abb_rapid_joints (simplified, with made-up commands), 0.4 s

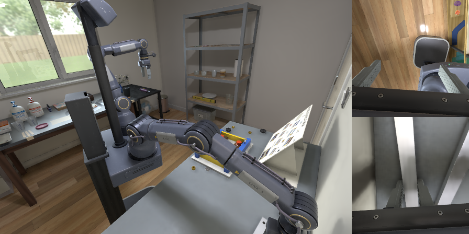R joints 68 58 -4 37 -4 66 83, 276 -778 13, 0 0 -100, -48 88 0, 24. L joints 8 -10 8 93 -19 97 -2, 311 318 415, 0 0 -100, 0 -100 0, 110. Torso joints 574. Base. Camera -112 -847 653, 44 78 -44, 85 -52 -6
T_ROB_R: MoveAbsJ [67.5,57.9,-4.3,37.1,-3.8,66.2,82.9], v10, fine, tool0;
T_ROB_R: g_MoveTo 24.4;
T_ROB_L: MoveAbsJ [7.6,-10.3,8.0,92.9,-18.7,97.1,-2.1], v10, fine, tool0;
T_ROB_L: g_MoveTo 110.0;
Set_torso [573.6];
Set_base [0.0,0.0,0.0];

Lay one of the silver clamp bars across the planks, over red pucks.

T_ROB_R: MoveAbsJ [65.5,50.4,-4.8,41.9,-4.0,69.2,82.6], v200, fine, tool0;
T_ROB_R: g_MoveTo 0.0;
T_ROB_L: MoveAbsJ [7.7,-10.3,7.9,92.9,-18.7,97.0,-2.3], v10, fine, tool0;
